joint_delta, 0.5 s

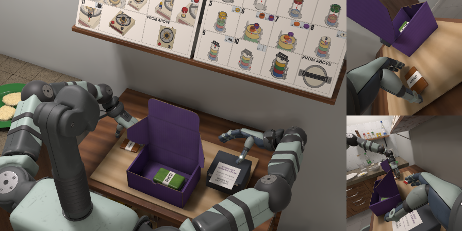R joints 98 39 60 51 12 -84 -44, 549 -196 195, -65 58 -49, 67 75 -1, 81, tips 13 -15 101, 18 94 102, 3 94 103, -11 94 100. L joints 108 26 27 67 -5 -49 -97, 575 181 48, 0 0 -100, -6 100 0, 81, tips 12 10 103, 18 -88 105, 4 -89 105, -11 -90 102. Torso joints 739. Base. Camera -416 -463 1286, 65 31 -69, 43 -91 -1

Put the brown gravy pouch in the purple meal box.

R499499500497500499500500t500500500m500499500r500500500 L448490503465483510493500t500500500i500499500m500500500 B500500500
